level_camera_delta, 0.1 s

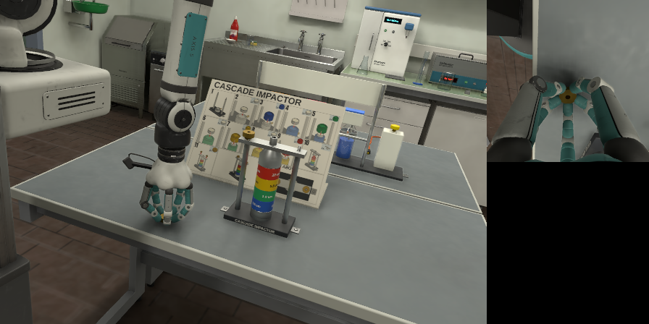R -113 503 820, 0 100 0, 89 0 46, 21, tips 0 -19 144, 18 -6 144, 10 15 144, -11 15 144, -18 -5 144. Base. Camera 522, 5 38 92, 99 -14 0

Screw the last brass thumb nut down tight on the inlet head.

R501485500501499500485t500526482i465513470m481471473r521471471l535509472
